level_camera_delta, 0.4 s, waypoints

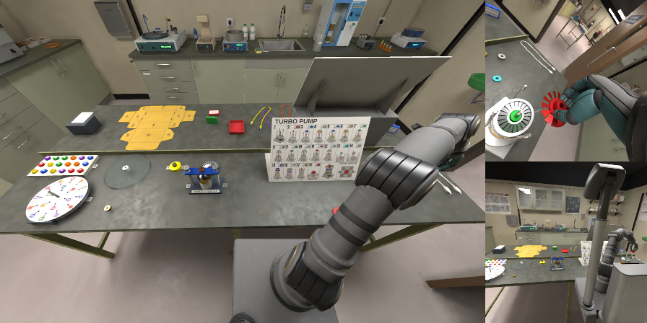R 642 435 339, 5 100 0, 100 -5 0, 18, tips 13 23 104, 18 54 106, 3 53 105. Base. Head 0 50. Camera 688, 0 77 64, 100 0 0

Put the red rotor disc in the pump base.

R486517535500498500485t501504499i500496499m500500500 B500500500
